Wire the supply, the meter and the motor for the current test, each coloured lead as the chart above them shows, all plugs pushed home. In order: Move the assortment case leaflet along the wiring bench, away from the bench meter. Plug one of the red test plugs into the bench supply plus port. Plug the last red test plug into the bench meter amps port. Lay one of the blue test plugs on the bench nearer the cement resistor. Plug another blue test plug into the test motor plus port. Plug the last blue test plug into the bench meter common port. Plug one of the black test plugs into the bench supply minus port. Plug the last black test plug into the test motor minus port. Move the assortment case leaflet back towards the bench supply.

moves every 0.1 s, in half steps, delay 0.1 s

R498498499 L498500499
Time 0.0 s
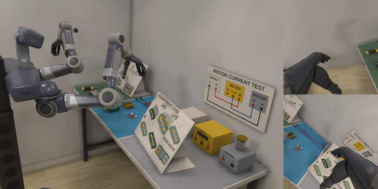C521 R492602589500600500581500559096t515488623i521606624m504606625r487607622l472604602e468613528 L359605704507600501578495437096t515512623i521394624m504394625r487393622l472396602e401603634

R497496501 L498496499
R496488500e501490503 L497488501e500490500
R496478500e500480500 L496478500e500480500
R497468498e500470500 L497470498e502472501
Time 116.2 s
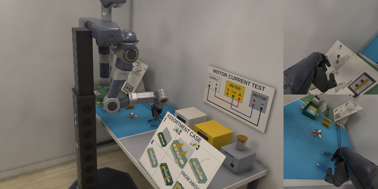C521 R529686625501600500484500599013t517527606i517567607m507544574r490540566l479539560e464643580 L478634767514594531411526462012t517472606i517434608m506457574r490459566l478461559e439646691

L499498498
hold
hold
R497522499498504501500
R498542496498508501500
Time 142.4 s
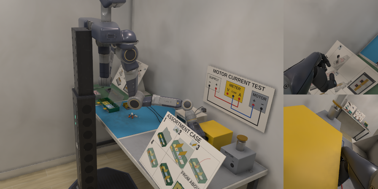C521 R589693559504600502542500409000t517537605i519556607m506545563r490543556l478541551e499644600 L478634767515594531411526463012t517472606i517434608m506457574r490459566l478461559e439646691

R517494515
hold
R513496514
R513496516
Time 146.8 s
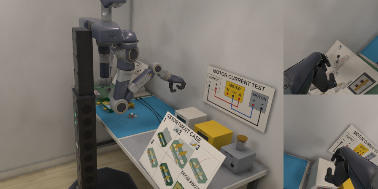C521 R563636629527595513591470529012t517527607i517567608m506543574r490540566l479539560e475645582 L478634767514594531411526462012t517472606i517434608m506457574r490459566l478461559e439646691

R489500531502488499500
R497498508502496499500
hold
R498500496
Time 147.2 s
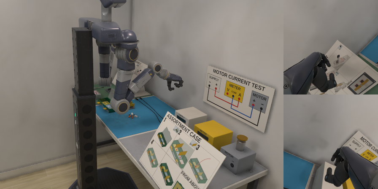C521 R562636633527595515589469534012t518527607i517567608m506543574r490540566l479539560e476645583 L478634767514594531411526462012t517472606i517434608m506457574r490459566l478461559e439646691

hold
B500501501
B496509508
B490522520
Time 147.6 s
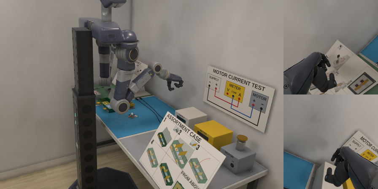C521 R562637635526595516589470535012t517527607i517567608m506543574r490540566l479539560e475645584 L476634768514594532411526462012t517472606i517434608m506457574r490459566l478461559e438646692

B484535532
B481542538
B482541537
B486533530
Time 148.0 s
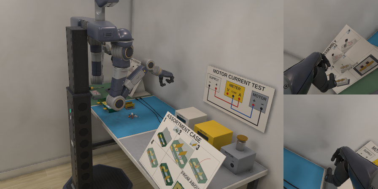C521 R544636661525595518584469544012t518527607i517567608m506543574r490540566l479539560e465645599 L445635784511594532416526452012t517472606i517434608m506457574r490459566l478461559e417646702

B492518517
hold
hold
L509496494500500502500
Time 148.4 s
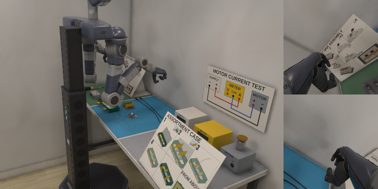C521 R541636665524595519583469546012t518527607i517567608m506543574r490540566l479539560e462645603 L438634785510594533417526450012t517472606i517434608m506457574r490459566l478461559e411646704

hold
hold
hold
hold
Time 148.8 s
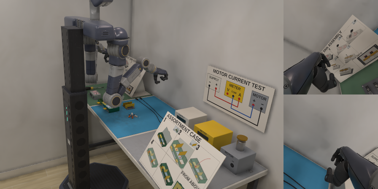C521 R540636666525595519583469546012t518527607i517567608m506543574r490540566l479539560e462645603 L437634786510594533418526450012t517472606i517434608m506457574r490459566l478461559e411646705

hold
hold
hold
R484506527
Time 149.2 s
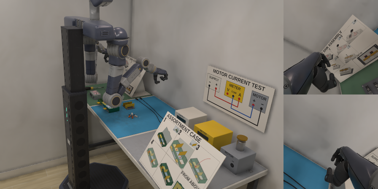C521 R541636666524595519583470546012t518527607i517567608m506543574r490540566l479539560e462645603 L438634786509594533417526450012t517472606i517434608m506457574r490459566l478461559e411646705

R471516557
R464524577
R459528589502500501500
R456532594506500500500
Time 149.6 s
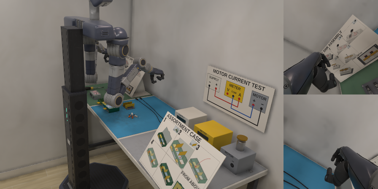C521 R533641682524595519583470546012t518527607i517567608m506543574r490540566l479539560e466646605 L438634786509594533417526450012t517472606i517434608m506457574r490459566l478461559e411646705

R456534592506500500500
R456536592505498505500
R456540592504498507500
R458542592500500508500
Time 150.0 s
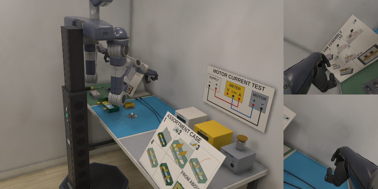C521 R524650704521595523584471545012t518527607i517567608m506543574r490540566l479539560e470646613 L438634786509594533417526450012t517472606i517434608m506457574r490459566l478461559e411646705

R459546591495500512500
R461550591489498515500
R463556588485498514500
R465564581483498515500
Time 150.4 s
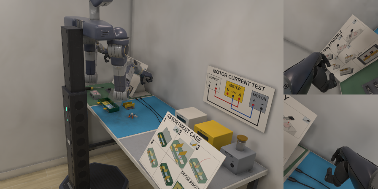C521 R515662724511598515586483548012t518527607i517567608m506543574r490540566l479539560e475643630 L438634786509594533417526450012t517472606i517434608m506457574r490459566l478461559e411646705

R467570573483500515500
R476576558485500512500
R482578542486498510500
R489566521491500506500
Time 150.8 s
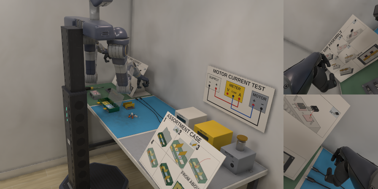C521 R509679738502600502587497549012t518527607i517567608m506543574r490540566l479539560e477637645 L438634786509594533417526450012t517472606i517434608m506457574r490459566l478461559e411646705

R494550508497500505500
R498528501
hold
R501500496500500500500
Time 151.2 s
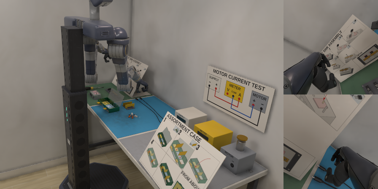C521 R508686739500600500587500549012t518527607i517567608m506543574r490540566l479539560e477636647 L438634786510594533417526450012t517472606i517434608m506457574r490459566l478461559e411646705

hold
R501502498t500503500i500497500
R501520496t500504499i501496499m500500499r500500499
R499540496t500502500i500497500m500500501r500500501
R499546496t500504498i501496498m500500499r500500499l500500499
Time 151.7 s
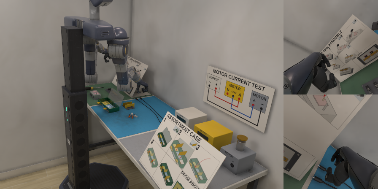C521 R508690739500600500587500549008t518530606i518564607m506543573r490540566l479539560e477636647 L438634786510594533417526450012t517472606i517434608m506457574r490459566l478461559e411646705

R499540496t500500501i500500501m500500501r500500501l501500500
R499528496t500502499i500496499m500500499r500500499l501500499
R499518498t500498501i500501501m500500501r500500501l500500501
R506512500
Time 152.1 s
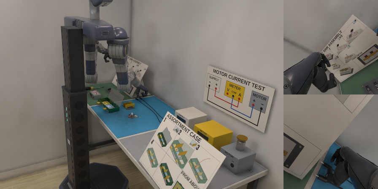C521 R508698739500600500587500549005t518532606i518561607m506543573r490540566l479539559e477636647 L438634786510594533417526450012t517472606i517434608m506457574r490459566l478461559e411646705

R511510503i500502501
R512506505
R507506502
R504506499
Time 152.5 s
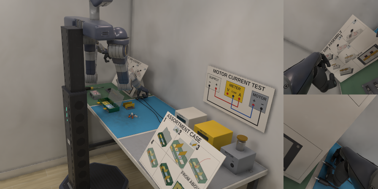C521 R510700740500600500587500549008t517530606i518563608m506543574r490540566l478539560e478635649 L438634786510594533417526450012t517472606i517434608m506457574r490459566l478461559e411646705

R502504499
R501502498
R499502498i499501500
hold
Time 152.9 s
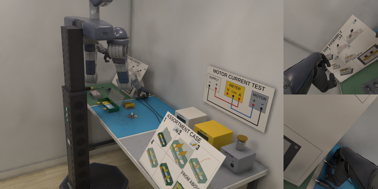C521 R511701740500600500587500549007t517530606i518563607m506543574r490540566l478539560e478635649 L438634786510594533417526450012t517472606i517434608m506457574r490459566l478461559e411646705

hold
Rt500504500i500497501
Rt500505500i500496501
hold
R499502496t500503500i500495500
